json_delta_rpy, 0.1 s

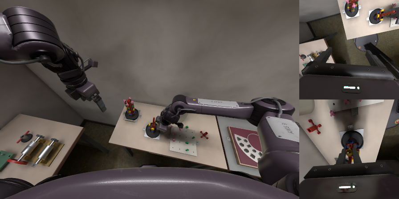R 412 -66 126, 19 21 -96, -95 29 -13, 21. L 394 241 404, 0 0 -100, -50 -87 0, 110. Base. Camera 131 0 756, 62 -1 -78, -2 -100 0

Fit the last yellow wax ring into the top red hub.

{"right": {"position": {"x": 0.7, "y": 0.2, "z": -0.4}, "rotation": {"roll": 0.5, "pitch": 0.2, "yaw": 0.5}}}
